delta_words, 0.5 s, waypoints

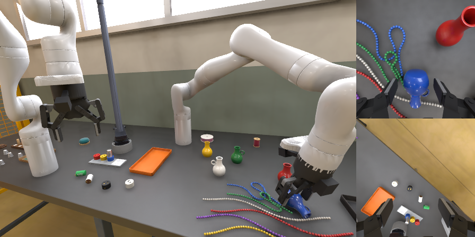R -285 157 439, 0 100 0, -93 0 -36, 85. L 314 360 395, -5 97 26, 98 0 21, 70. Camera 397, -1 28 96, 100 5 0

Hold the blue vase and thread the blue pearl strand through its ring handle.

R right 0 L down 1 away 1 close 40
